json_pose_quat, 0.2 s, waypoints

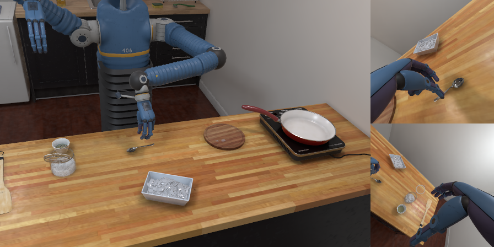R 659 -432 1363, 0 0 -100, 100 0 0, 116, tips 15 -27 139, 23 111 142, 6 111 142, -11 112 137. L 818 -78 983, -2 -9 -100, -97 -24 4, 27, tips 15 -19 144, 24 -62 142, 6 -62 142, -9 -31 70. Camera 2010 -362 1893, -76 31 -57, 33 94 8
{"right": {"position": [0.659, -0.432, 1.363], "rotation": [0.001, -0.707, -0.707, 0.000], "gripper": 0.116, "thumb": [0.015, -0.027, 0.139], "index": [0.023, 0.111, 0.142], "middle": [0.006, 0.111, 0.142], "ring": [-0.011, 0.112, 0.137]}, "left": {"position": [0.818, -0.078, 0.983], "rotation": [0.042, 0.786, -0.616, 0.021], "gripper": 0.027, "thumb": [0.015, -0.019, 0.144], "index": [0.024, -0.062, 0.142], "middle": [0.006, -0.062, 0.142], "ring": [-0.009, -0.031, 0.070]}}

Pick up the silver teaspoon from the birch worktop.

{"right": {"position": [0.659, -0.433, 1.363]}, "left": {"position": [0.818, -0.078, 0.973], "rotation": [0.041, 0.786, -0.616, 0.020], "thumb": [0.015, -0.020, 0.144], "middle": [0.006, -0.063, 0.142], "ring": [-0.009, -0.031, 0.071]}}
